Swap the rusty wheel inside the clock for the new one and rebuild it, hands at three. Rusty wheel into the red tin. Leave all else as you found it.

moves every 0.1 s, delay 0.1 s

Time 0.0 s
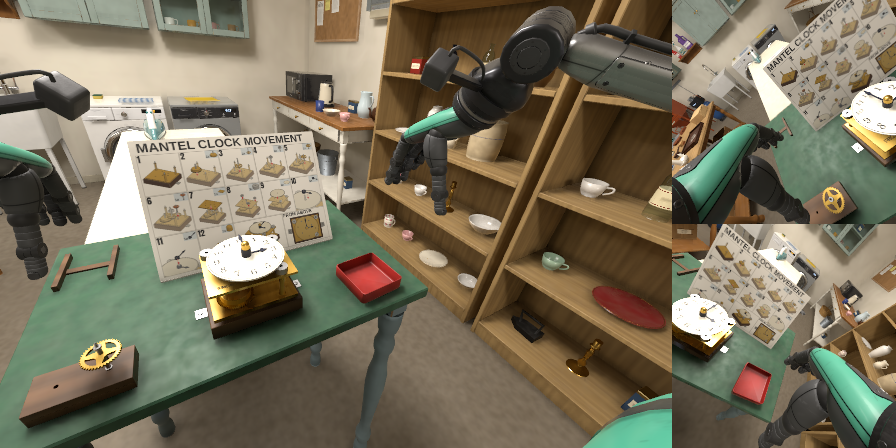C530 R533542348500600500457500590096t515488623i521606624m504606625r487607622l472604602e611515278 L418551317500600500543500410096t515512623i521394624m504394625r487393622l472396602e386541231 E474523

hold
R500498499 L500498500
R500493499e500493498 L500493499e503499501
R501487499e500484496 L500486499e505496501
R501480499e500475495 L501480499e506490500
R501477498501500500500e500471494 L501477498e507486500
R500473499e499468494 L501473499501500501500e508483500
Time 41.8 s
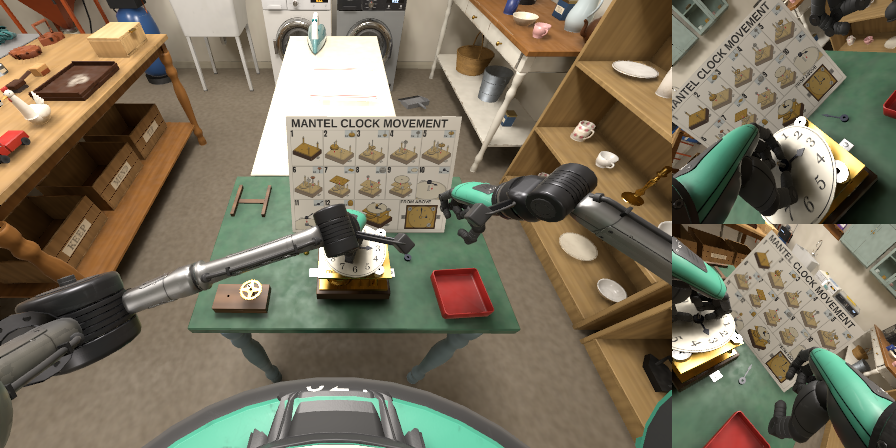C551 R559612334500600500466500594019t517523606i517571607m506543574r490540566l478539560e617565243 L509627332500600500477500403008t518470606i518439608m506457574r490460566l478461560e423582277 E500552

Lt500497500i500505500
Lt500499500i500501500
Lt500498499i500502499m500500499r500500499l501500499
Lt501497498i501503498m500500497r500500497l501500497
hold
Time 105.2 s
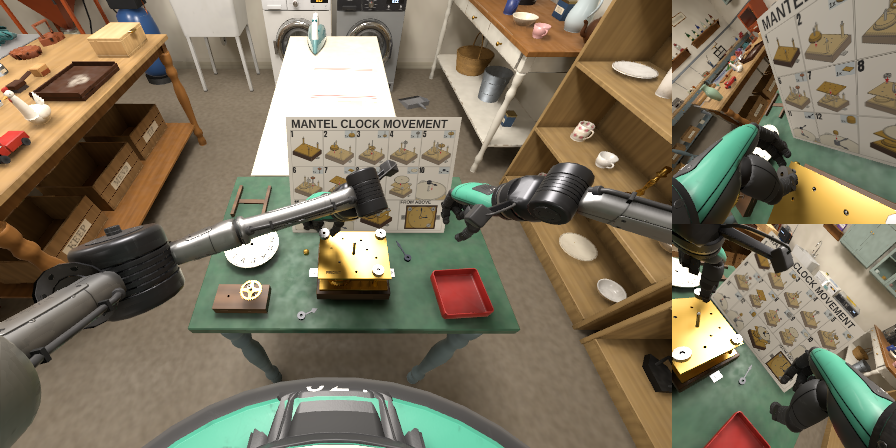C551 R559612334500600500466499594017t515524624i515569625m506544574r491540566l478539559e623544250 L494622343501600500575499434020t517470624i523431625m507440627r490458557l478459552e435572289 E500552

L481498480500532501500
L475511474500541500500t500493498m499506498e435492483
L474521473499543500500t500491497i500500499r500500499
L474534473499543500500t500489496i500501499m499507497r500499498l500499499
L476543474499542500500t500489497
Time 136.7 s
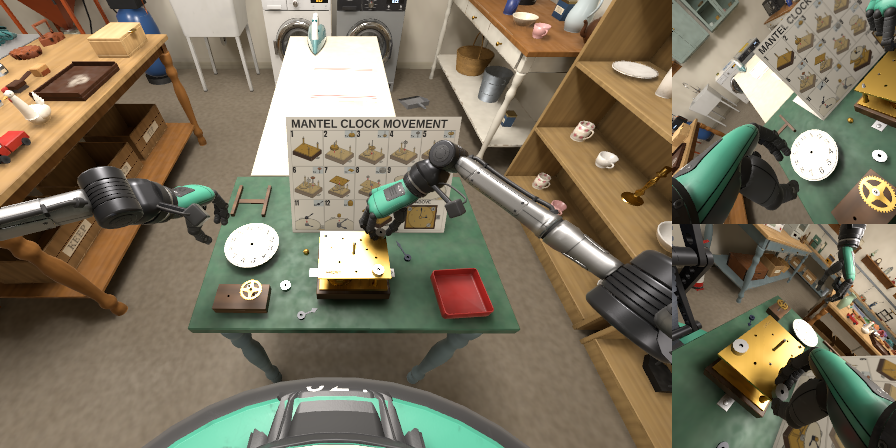C551 R525628344500600501405500468017t515530624i524561625m506562625r490541557l478541552e584571283 L437612334500600500474500403036t515479624i523428625m506428625r490460566l478460560e374539252 E500552

R500499500500509500500
R500499500499536500500t499499500i500502500m500502500
R501499500499553501500t499499500i500502500m500503500
R501500499500558501500t500497500i500504500m500504500
R500500499500559501500t500496500m500504500e526511464
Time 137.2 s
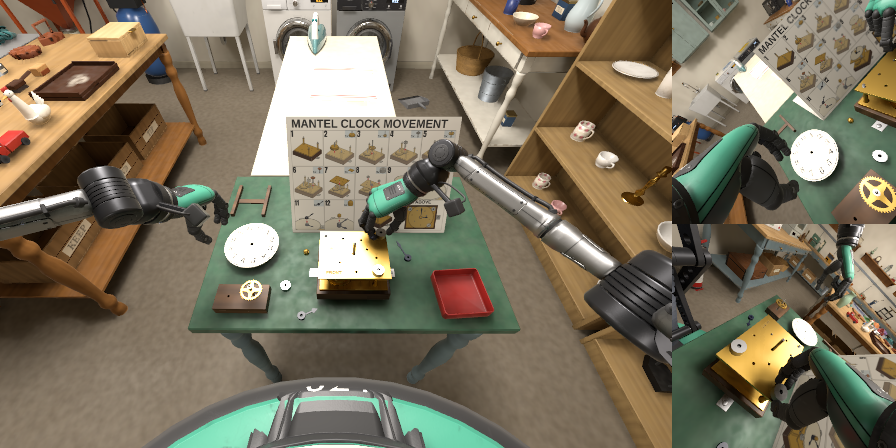C551 R525628344500600500400500509023t515527624i524565626m506565625r491541558l478540552e594574272 L437612334500600500474500403036t515479624i523428625m506428625r490460566l478460560e374539251 E500552

R498499499500557501500t500498500e507523464
R499499500500557501500i500503500r500499503l501499502e492530466
R500500501500559500500r499499504l501498503
R501500501500560500500m500501501l500499505
R500500501501560500500l500500504
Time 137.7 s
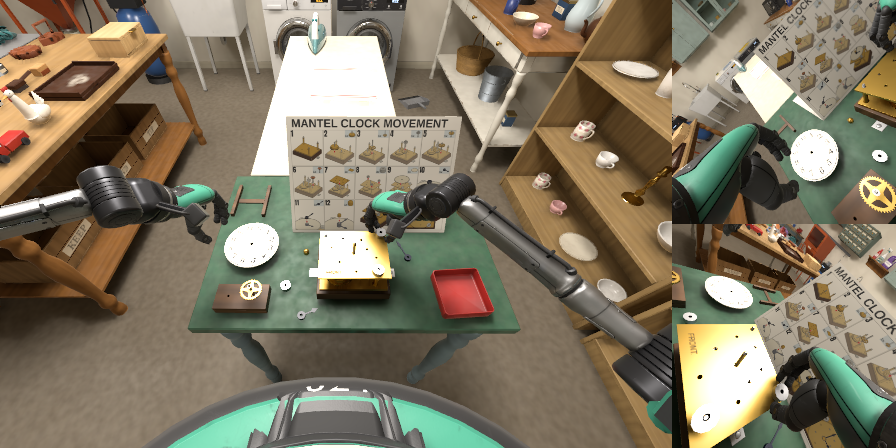C551 R525628343499600499454500589029t515525624i524569626m506568625r490540561l479538555e591587257 L437612335500600500474500403036t515479624i523428625m506428625r490460566l478460560e374539251 E500552

R500500501500560499500r500500502
R500499501500560499500i499498500m500499500r500500504l500501503
R500500500499560499500t500505500i499494500m500494500
R500500499499560499500i500494500
R499500499499545498500i500494500m500494500
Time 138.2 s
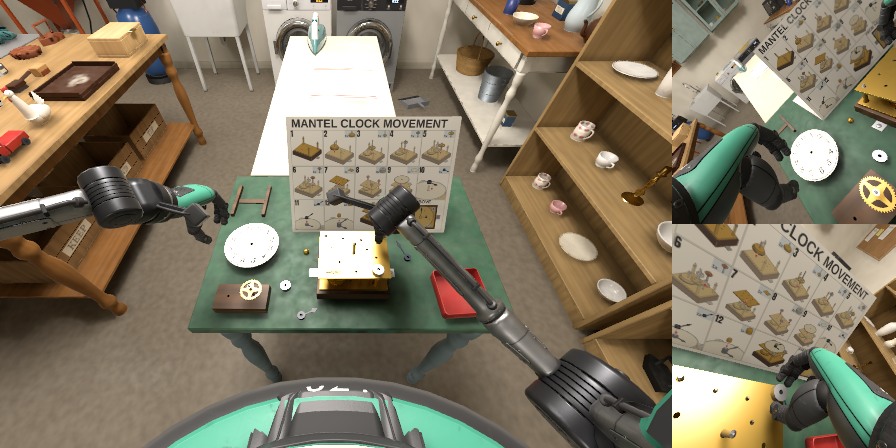C551 R525628344498600500553501585024t515527624i523566626m506566626r490540566l478539560e564597258 L437612334500600500474500403036t515479624i523428625m506428625r490460566l478460560e374539251 E500552

R499499499500523498500t500499500i500494500m500494500
Rt501501499i500498499m500499499
Rt501507498i499496498m500497498r500500499l501500499
Rt501513497i499495498m500495497r500500497l501500497
Rt501515496i499493498m500494497
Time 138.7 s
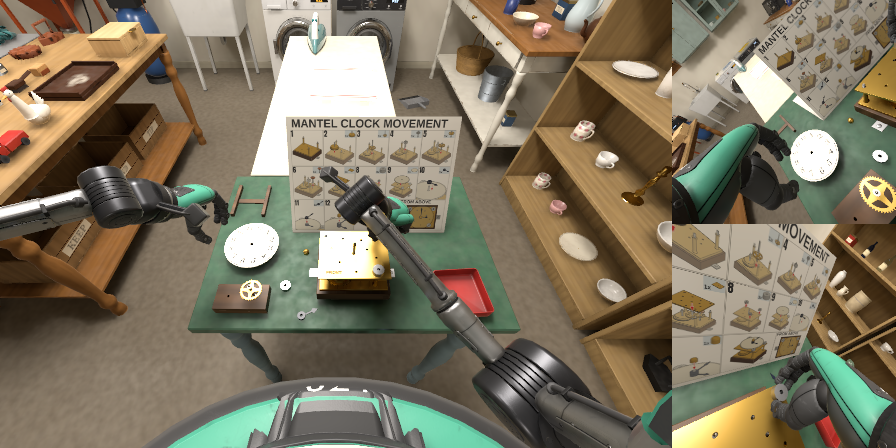C551 R525628343500600501576500565019t515528624i524563625m506562625r490540565l479539560e557596260 L437612334500600500474500403036t515479624i523428625m506428625r490460566l478460560e374539251 E500552

Rr500500497
Ri499492498m500494498r500500497l501500498
Rl501500498
Rr500500497l501500498
Rr500500497l500500498
R500499501
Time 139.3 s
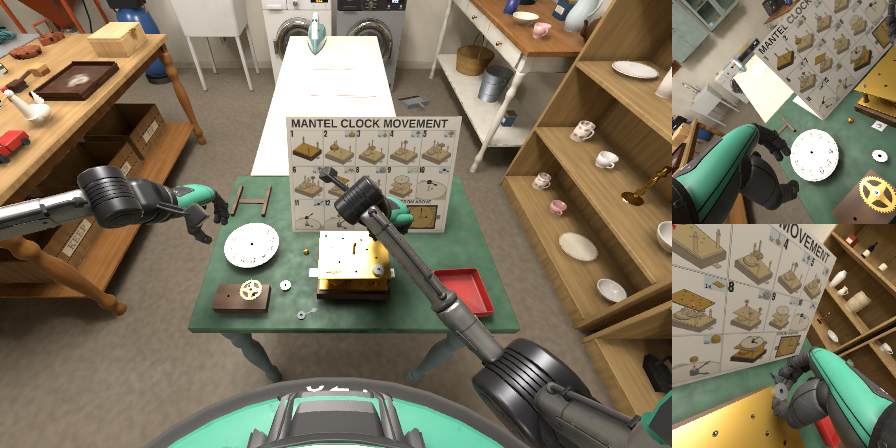C551 R525628343500600501576500565017t515530624i524562626m506562625r490540560l479540555e558596260 L437612334500600500474500403036t515479624i523428625m506428625r490460566l478460560e374539251 E500552

Rr500501497l500500498
hold
Rl500501498
hold
Rr499501499
R500499500500495500500e508499501
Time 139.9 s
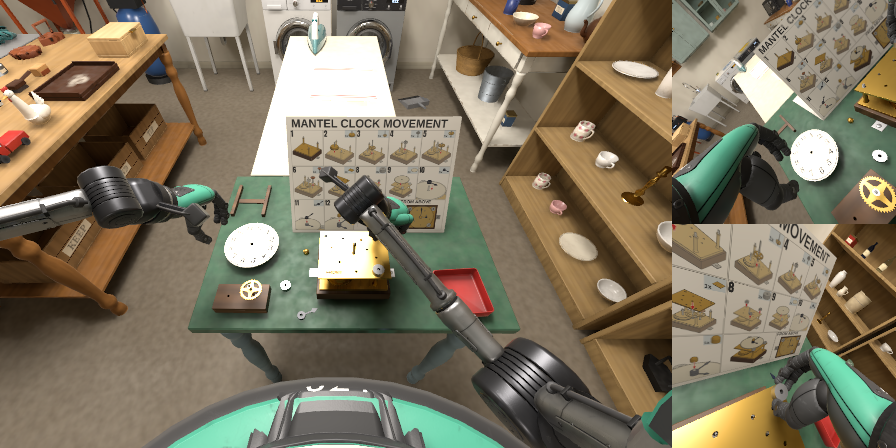C551 R525628343500600501575500566017t514529624i524562626m506562625r490541557l478541552e558596260 L437612334500600500474500403036t515479624i523428625m506428625r490460566l478460560e374539251 E500552

R501499501500475500500r500502499l500501499e528500495
R501499501500455500500
R501499500500444500500
R500499500500441500500e557485492
R500499500501440500500t502515496
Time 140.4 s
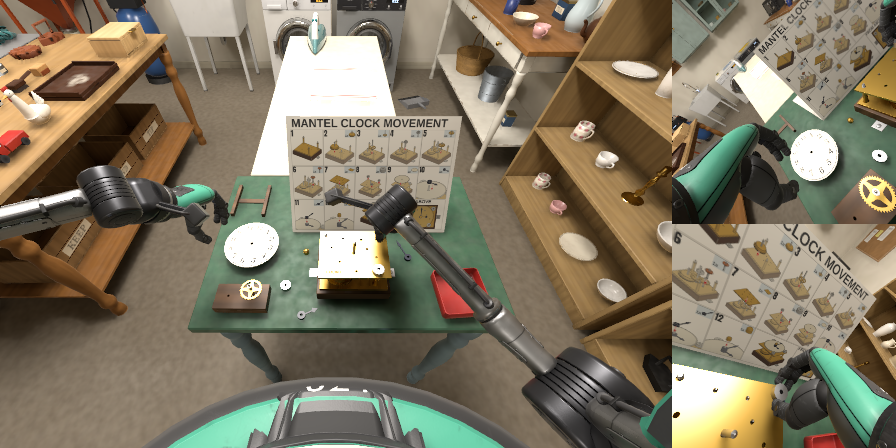C551 R525628344500600500514500599017t515529624i524562626m506561625r490543556l478542551e578594256 L437612335500600500474500403036t515479624i523428625m506428625r490460566l478460560e374539252 E500552

R499499500501440500500
R499499500500441501500
R500499500500441501500
R500499500500441501500
R500499500500441501500
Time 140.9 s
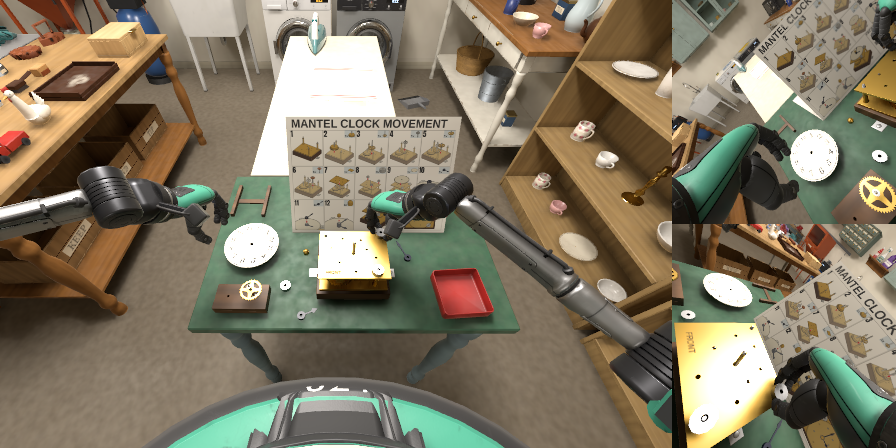C551 R525628344501600500423501563017t515530624i524562626m506561625r490543556l478542551e595580263 L437612334500600500474500403036t515479624i523428625m506428625r490460566l478460560e374539251 E500552

R500499500500441501500
R500499500500441501500t501513496i498491497m500495498
R499499500500441501500
R499499500500446500500
R500498499500465500500
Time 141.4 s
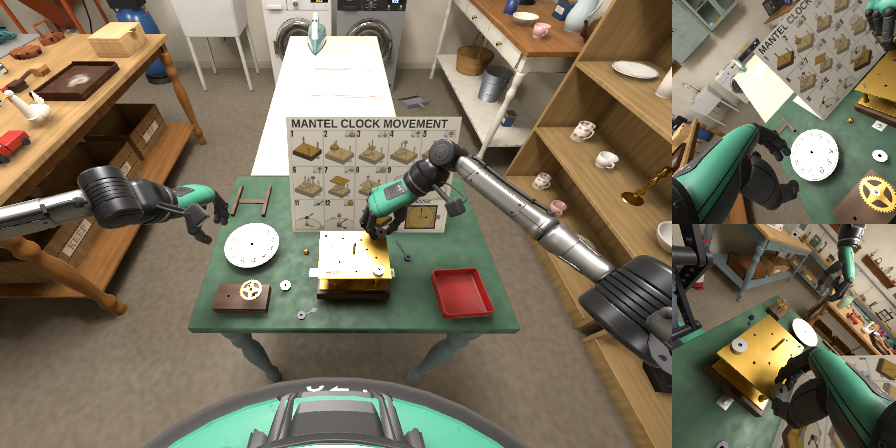C551 R525628344500600501407500463017t515530624i524563626m506561625r490543556l478542551e585573281 L437612334500600500474500403036t515479624i523428625m506428625r490460566l478460560e374539251 E500552

R500499499
hold
hold
hold
hold
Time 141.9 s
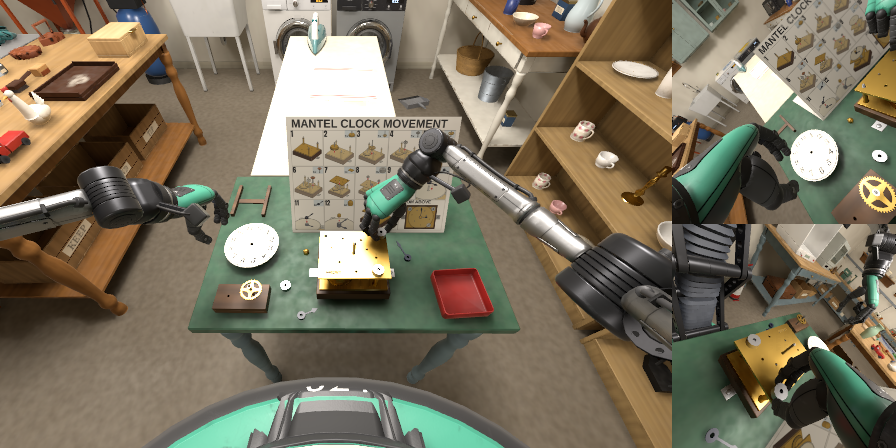C551 R525628344500600501409500458017t515530624i524562626m506561625r490543556l478542551e582572283 L437612334500600500474500403036t515479624i523428625m506428625r490460566l478460560e374539251 E500552

hold
hold
R500500499
hold
R500500500
hold
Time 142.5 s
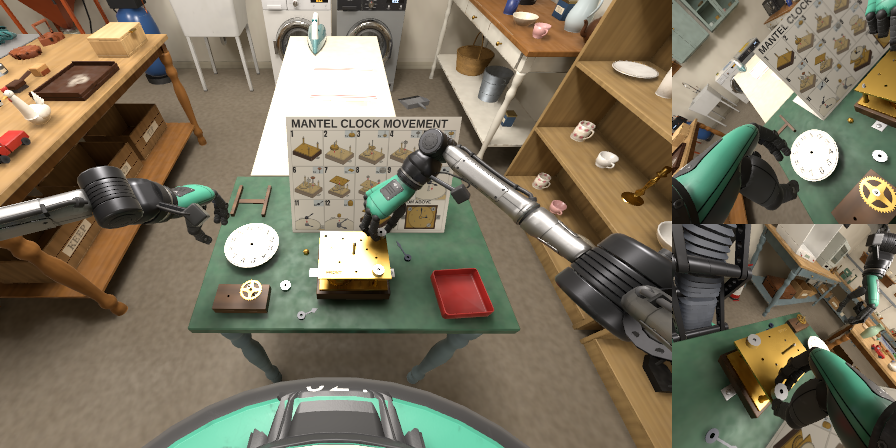C551 R525628344500600501409500458017t515530624i524562626m506561625r490543556l478542551e582572283 L437612334500600500474500403036t515479624i523428625m506428625r490460566l478460560e374539251 E500552

hold
R500498500
R500496500
R500494500
R500493499
R500494499
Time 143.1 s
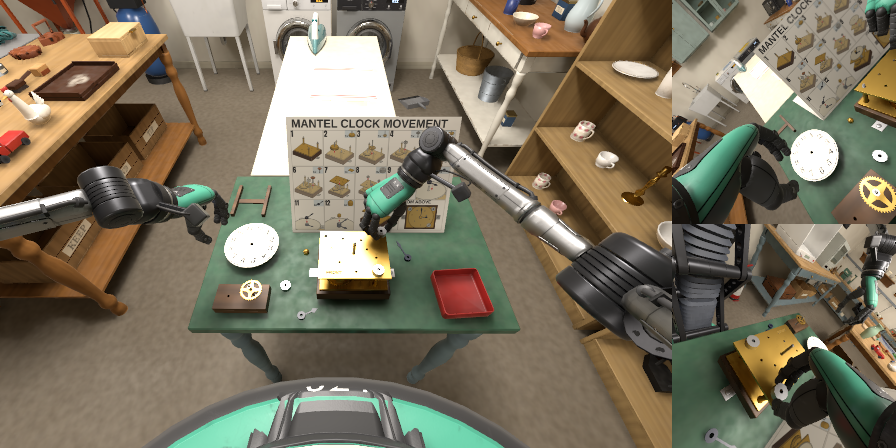C551 R525626344500600501409500458017t515530624i524562626m506561625r490543556l478542551e582572283 L437612334500600500474500403036t515479624i523428625m506428625r490460566l478460560e374539251 E500552

R500497500
hold
hold
R500499500
R501492500500501500500
R503486500500504500500
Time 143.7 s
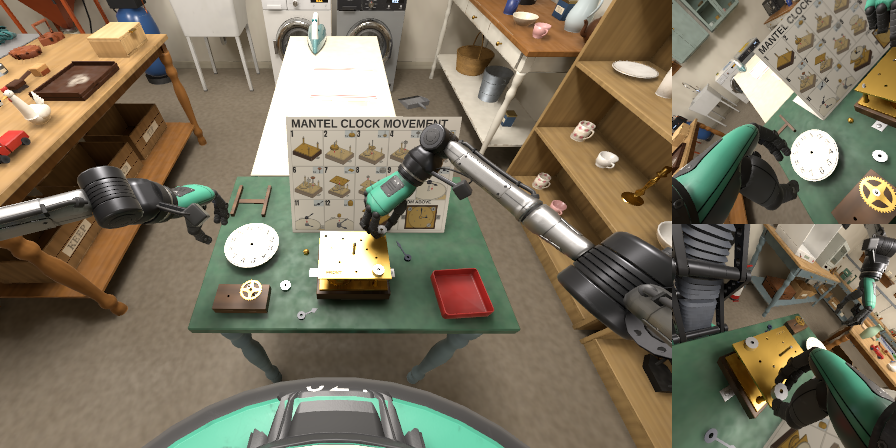C551 R525625344500600501409500459017t515530624i524562626m506561625r490543556l478542551e583571283 L437612334500600500474500403036t515479624i523428625m506428625r490460566l478460560e374539251 E500552

R512491501500516500500
R521503501499530500500
R527514501499539501500
R529518502500541501500
R530521503500542501500
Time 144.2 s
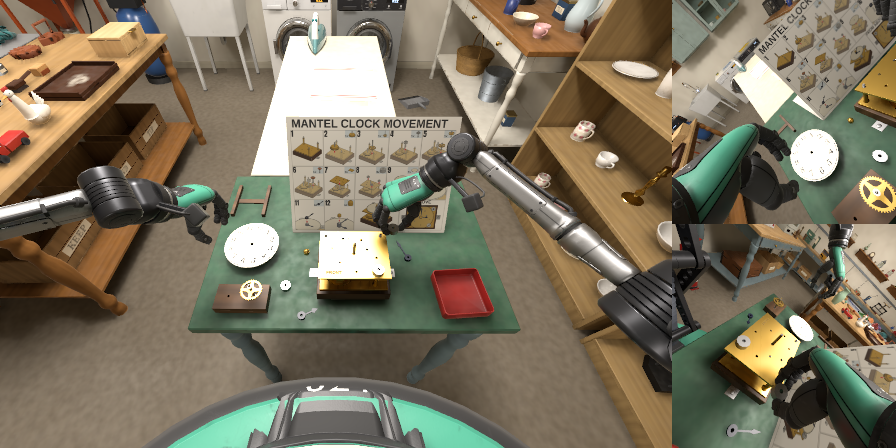C551 R537628345500600500401500515017t515530624i524562626m506561625r490543556l478542551e595574271 L437612334500600500474500403036t515479624i523428625m506428625r490460566l478460560e374539251 E500552

R529521503500542500500
R528522503500543500500
R528521503500543500500
R529521503501543500500
R529521502501542500500
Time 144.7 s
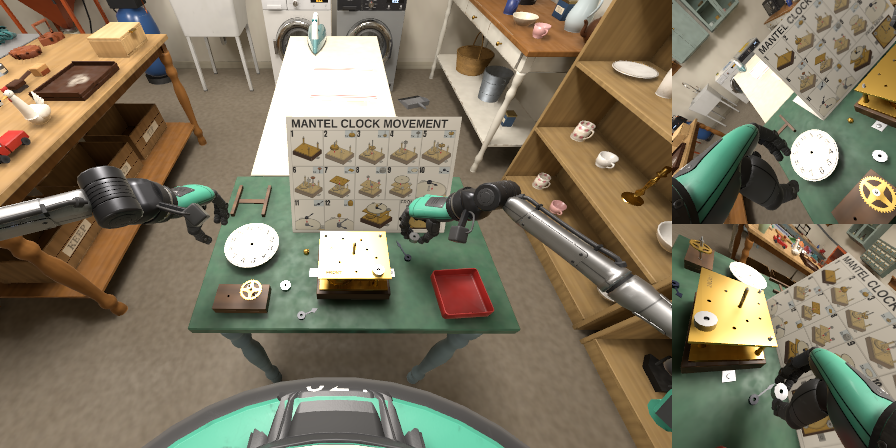C551 R550637346500600500432500573017t515530624i524562626m506561625r490543556l478542551e604576256 L437612334500600500474500403036t515479624i523428625m506428625r490460566l478460560e374539251 E500552

R526521502501540500500
R523521502500536500500
R514522502500523500500t503513496m500496498
R507522501500510499500
R502518501
